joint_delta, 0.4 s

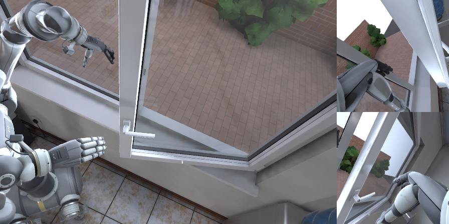R joints 17 117 37 112 107 -62 49, 389 -275 1598, 50 26 -83, 86 -8 50, 81, tips 13 -10 103, 18 89 104, 3 90 105, -11 90 102, -24 88 86. L joints 143 15 -93 62 -77 98 -132, 496 36 1608, 0 0 -100, -100 0 0, 81, tips 13 10 103, 18 -89 104, 3 -89 105, -11 -90 102, -24 -88 86. Torso joints 366. Camera 410 -556 2208, 35 44 -83, 91 -38 18

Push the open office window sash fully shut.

R484288412662156726655500i500500500r500500500 L500501500501500500500500
